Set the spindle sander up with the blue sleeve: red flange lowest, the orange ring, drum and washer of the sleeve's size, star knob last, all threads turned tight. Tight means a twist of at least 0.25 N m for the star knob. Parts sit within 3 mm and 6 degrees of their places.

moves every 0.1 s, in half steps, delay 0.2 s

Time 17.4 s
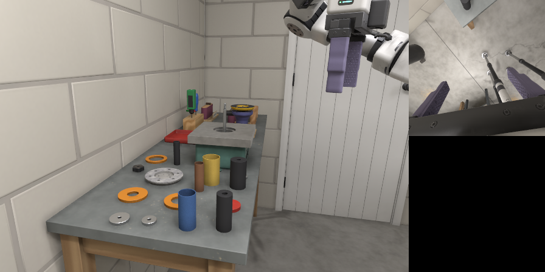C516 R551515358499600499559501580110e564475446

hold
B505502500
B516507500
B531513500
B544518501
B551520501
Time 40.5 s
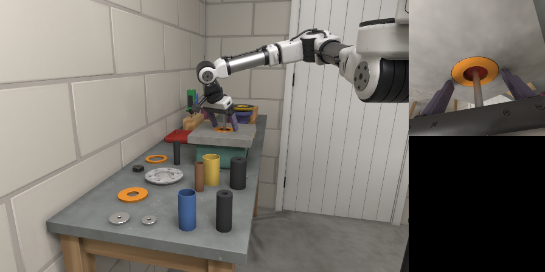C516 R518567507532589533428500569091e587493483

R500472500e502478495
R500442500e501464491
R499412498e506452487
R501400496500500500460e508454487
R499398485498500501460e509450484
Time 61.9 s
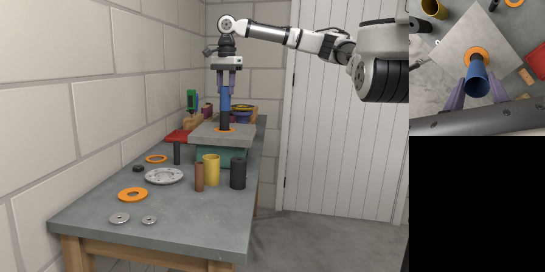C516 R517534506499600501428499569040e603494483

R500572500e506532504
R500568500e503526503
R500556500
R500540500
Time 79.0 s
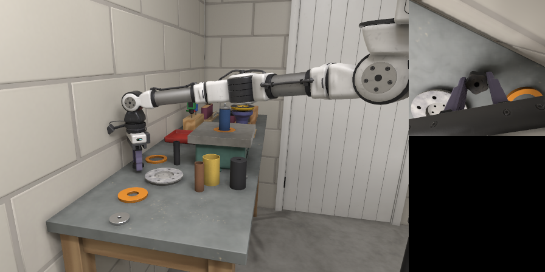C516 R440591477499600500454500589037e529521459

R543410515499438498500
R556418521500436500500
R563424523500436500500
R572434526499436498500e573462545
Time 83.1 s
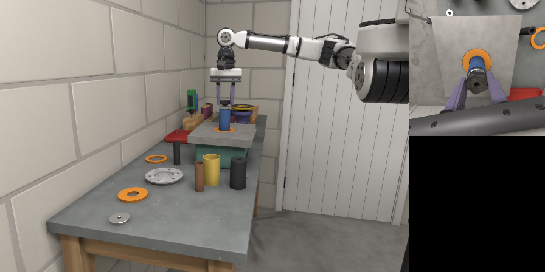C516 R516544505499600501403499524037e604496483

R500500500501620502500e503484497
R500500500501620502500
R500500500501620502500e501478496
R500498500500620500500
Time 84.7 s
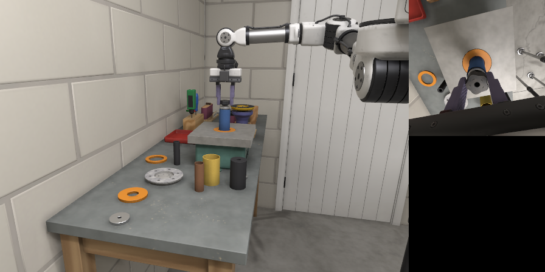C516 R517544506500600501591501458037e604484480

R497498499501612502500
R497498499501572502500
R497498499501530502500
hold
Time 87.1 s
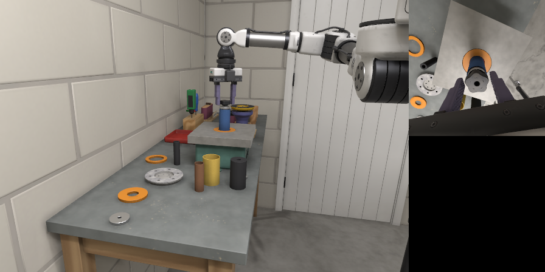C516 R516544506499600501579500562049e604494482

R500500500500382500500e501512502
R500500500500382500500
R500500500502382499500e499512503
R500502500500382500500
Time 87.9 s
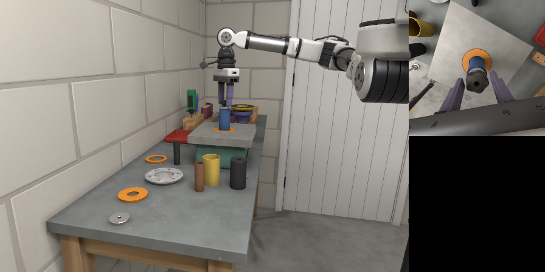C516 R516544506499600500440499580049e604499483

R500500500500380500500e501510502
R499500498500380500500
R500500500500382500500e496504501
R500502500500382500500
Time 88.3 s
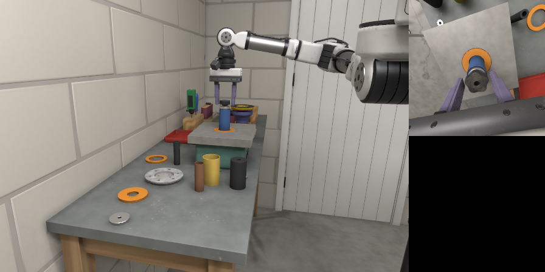C516 R516544506499600500400499509049e604502484

R500500500500382500500e500504500
R500500500500388500460
R500500500502426499460
R500500500500466500460
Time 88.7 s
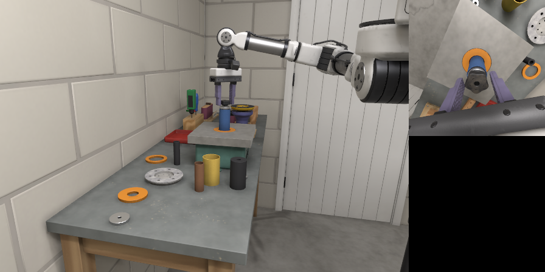C516 R516544505499600500425499433049e603503484

hold
hold
R500500500500500500462
hold
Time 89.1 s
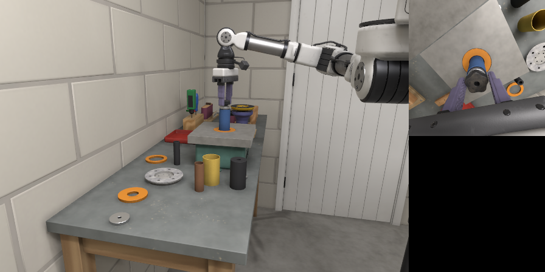C516 R516544506499600500444500417037e603504484

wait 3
R500500500500548500500e504494499
R500500500500594500500
R500500500500618500500e506490498
R500500500500618500500
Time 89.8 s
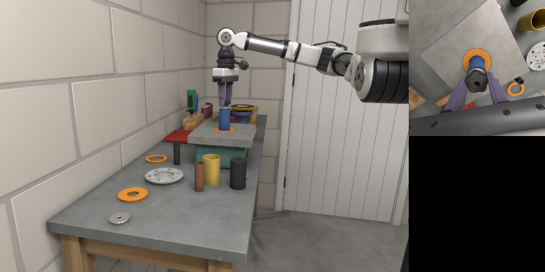C516 R516544506499600500428500431037e603503484

R500500500500620500500e504490499
R500500500500620500500
R500500500500620500500e499484498
R500500500500620500500
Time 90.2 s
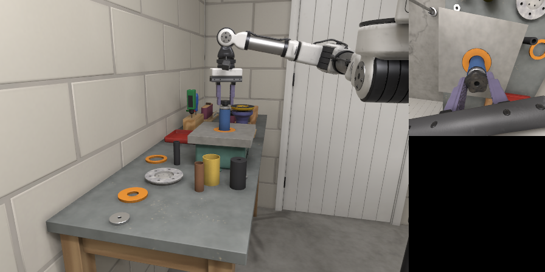C516 R516544506499600500400499506037e604501484

R500500500500620500500e501486497
R500500500500620500500
R500500500500620500500e499484498
R500500500500620500500
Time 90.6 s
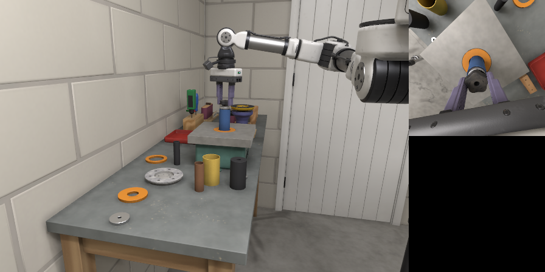C516 R516544506499600500438499578037e604499483

R500500500500620500500e503484497
R500498500500618500500
R500498500500618500500e503486497
R500498500500620500500
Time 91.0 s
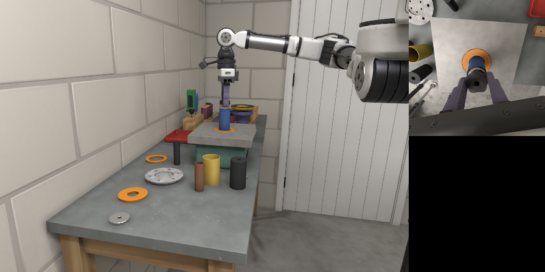C516 R516544506499600501526500596037e604496483

R500498500501620502500e505484496
R500498500501620502500
R500498500500620500500e501480496
R500498500500620500500e498474494
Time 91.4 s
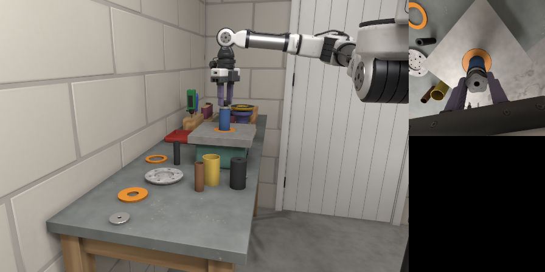C516 R516544506499600501589500545037e604494482

R500498500500620500500
R500498500500620500500e502482495
R500498500501620502500e498476494
R500498500501620502500
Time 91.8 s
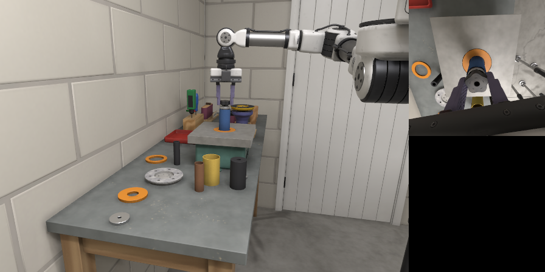C516 R516544506500600501597501474037e604489481

R500498500501620502500e500478494
R500498500501612502500
R500498500501574502500
hold
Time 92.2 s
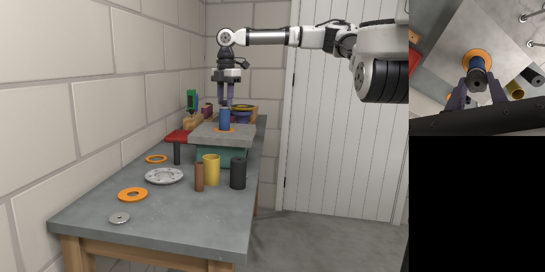C516 R516545506500600500546501411037e604485480

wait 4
R500496500
hold
hold
R500496500500500500511
hold
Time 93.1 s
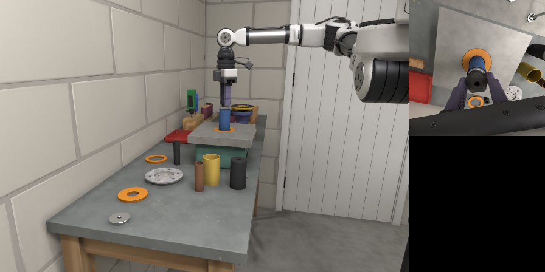C516 R516545506500600500525500403037e604485480

hold
hold
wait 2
R500500500500476500500e502498499
R502500499500432500500
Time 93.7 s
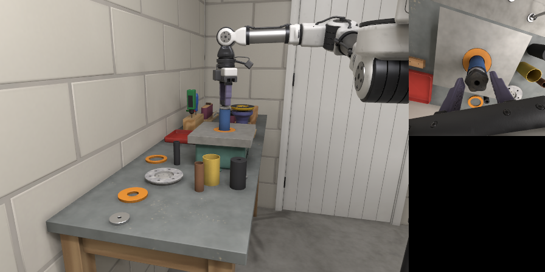C516 R516544506499600500525501403048e604485480

R502500499500396500500e504518505
R500502500500382500500
R500500500500380500500e498518505
R500502500500380500500
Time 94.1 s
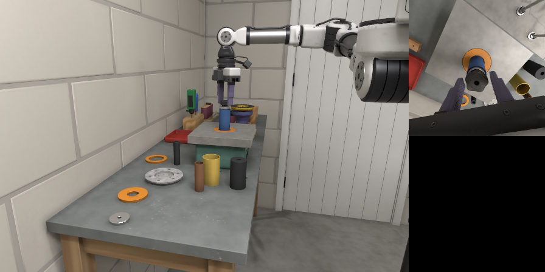C516 R517544506499600500576501435048e605488481

R500500500502382499500e499518504
R500500500500382500500
R500500500500380500500e499518504
R500500500500380500500
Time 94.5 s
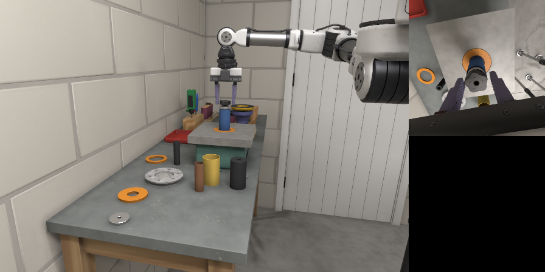C516 R517544506499600501600501502048e605492482

R500500500502380499500e499512503
R500500500502382499500
R499500498502382499500e499512503
R500500500500382500500
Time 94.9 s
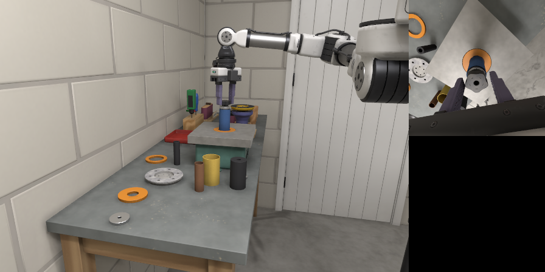C516 R517544506499600501565500576048e605495483

R500500500499380498500e496508501
R500502500499380498500
R500500500502380499500e501510502
R500500500500382500500
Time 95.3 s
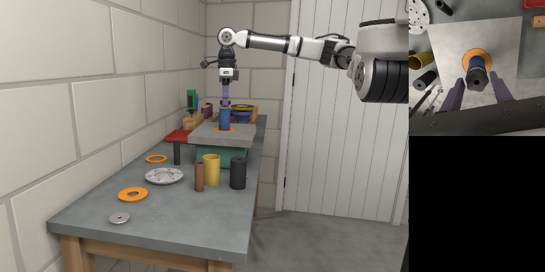C516 R517544506499600500488500599048e604498483

R500500500500382500500e496506501
R499502498500380500500
R500500500502380499500e498504501
R500498500500380500500
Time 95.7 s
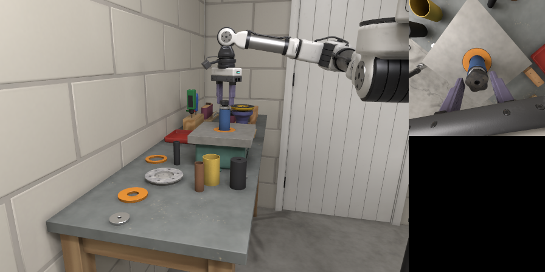C516 R517544505499600500419499559048e604501483

R500500500500382500500e496504501
R500502500500382500500
R500500500502382499500e498506501
R500500500500380500500
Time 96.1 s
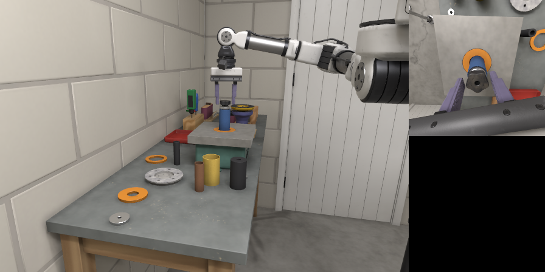C516 R517544505499600500405499469048e604502484

R500500500500404500460e498502501
R500500500500446500460
R500498500500482500460
R500500500
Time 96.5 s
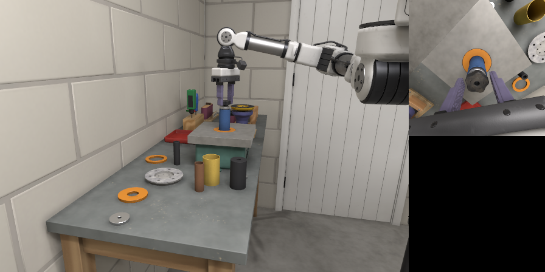C516 R517544505499600501441500420048e603503484

R500500500500500500460
hold
hold
hold
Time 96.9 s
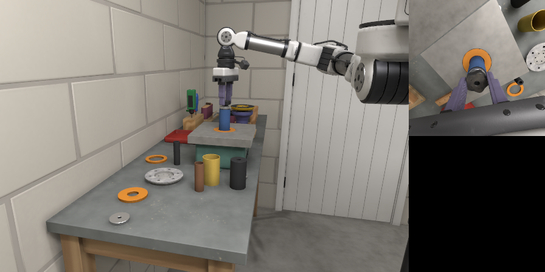C516 R517544505499600501444500417036e603503484

hold
hold
R500502500
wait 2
R500504500500546500500
R500504500500594500500e500494500
R500504500500620500500
R500504500500620500500
R500502500500620500500e504496499
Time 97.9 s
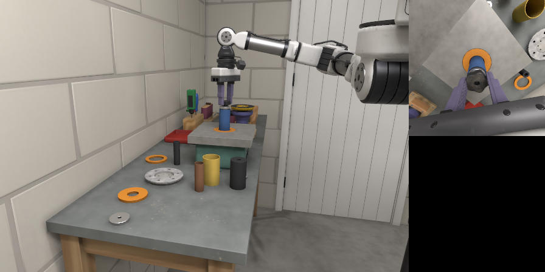C516 R517544505499600501416500446036e603502484

R500502500500620500500
R501502502500620500500e506490498
R501502502500620500500e506490498
R503502501500620500500e508488497
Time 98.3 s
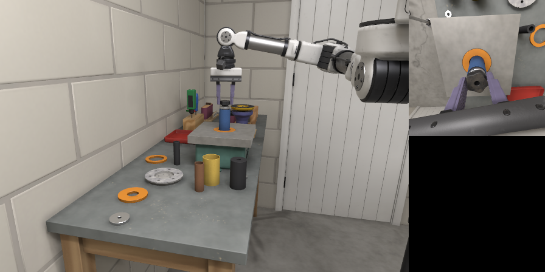C516 R516544505499600501404499527036e603501484

R503502501500620500500
R502502499500620500500e503486497
R502502499500620500500
R502502499500620500500e503484497
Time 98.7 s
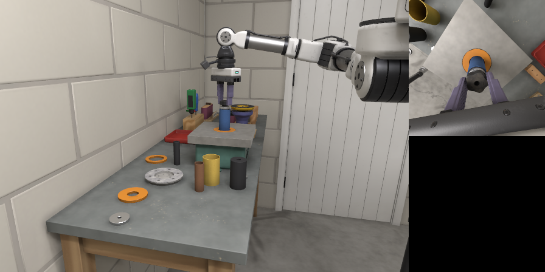C516 R516544505499600500465499594036e604499483

R502502499500620500500
R502502499500620500500e503484497
R502502499500620500500
R502502499500620500500e505484496
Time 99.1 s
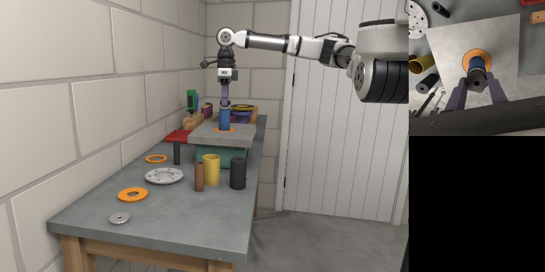C516 R516544506499600501536500593036e604496483

R502502499500620500500
R501502497500620500500e507484496
R501502497500620500500
R501502497500618500500e504478494
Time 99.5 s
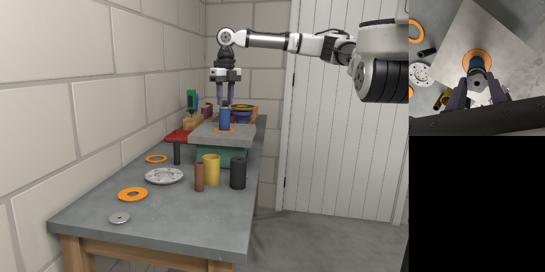C516 R516544506499600501593500536036e604493482

R501502497500618500500
R501500497501620502500e502480495
R499500498501620502500e502478493
R499500498501620502500
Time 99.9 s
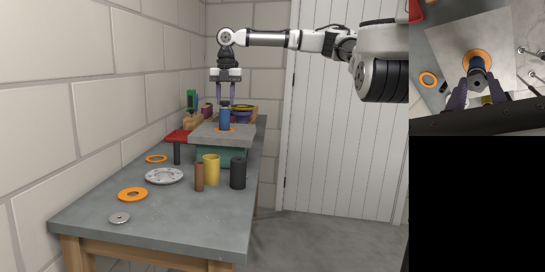C516 R517544506500600501584501446036e604489481

R499500498501612502500e502476493
R499500498501574502500
hold
hold
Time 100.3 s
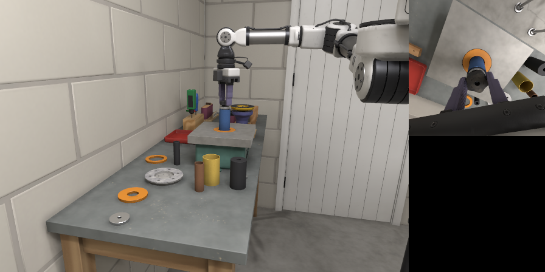C516 R517544506500600500530500405036e604485480

hold
R499500498500500500512
hold
hold
hold
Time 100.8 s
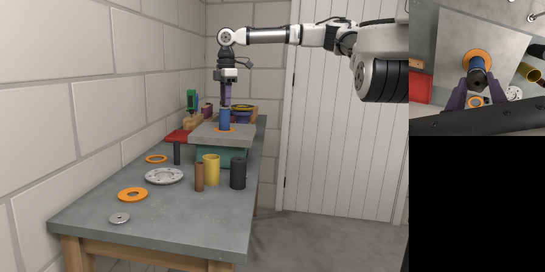C516 R517544506500600500524500403036e604485480

hold
hold
R501500502500474500500
R501500502500430500500e501514504
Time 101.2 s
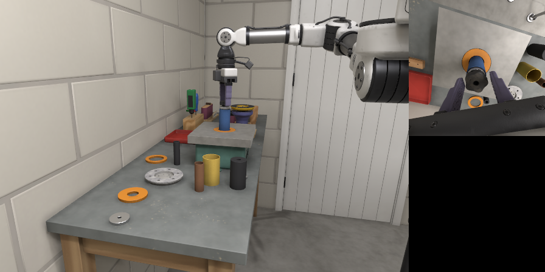C516 R517544505499600500525500403048e604485480

R500500500500396500500
R500500500500384500500e504522505
R500500500500382500500
R500500500502380499500e501518504
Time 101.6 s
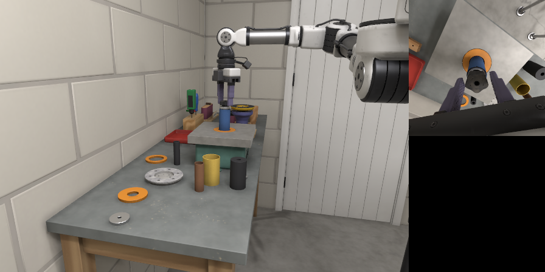C516 R517544505499600500569501427048e605489481

R499502498500380500500
R500500500500380500500e499516504
R500500500500382500500
R500500500502382499500e499512503
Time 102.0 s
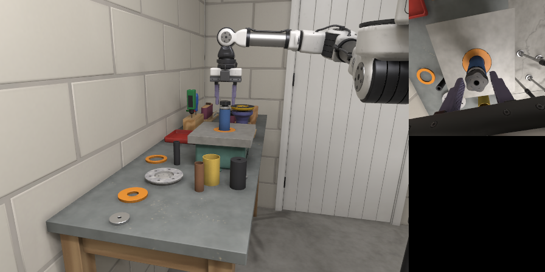C516 R517544505499600500599501513048e605493482

R500502500500380500500
R500500500499380498500e499514503
R500500500500380500500
R500500500502382499500e501510502
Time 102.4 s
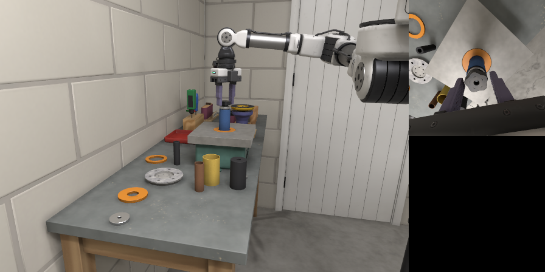C516 R517544505499600500566501576048e605496483

R500502500500382500500
R500500500502382499500e496506501
R498500501500380500500
R500500500502380499500e496504501
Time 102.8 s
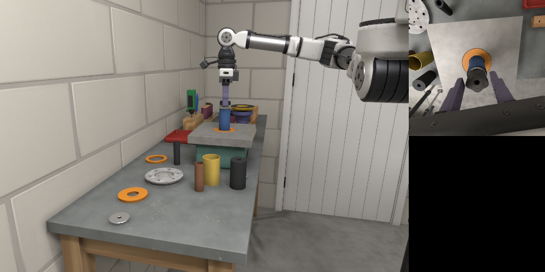C516 R517544505499600500489500599048e604499483

R500500500500380500500
R500500500500382500500e496506501
R500500500500382500500
R500500500502380499500e496504501
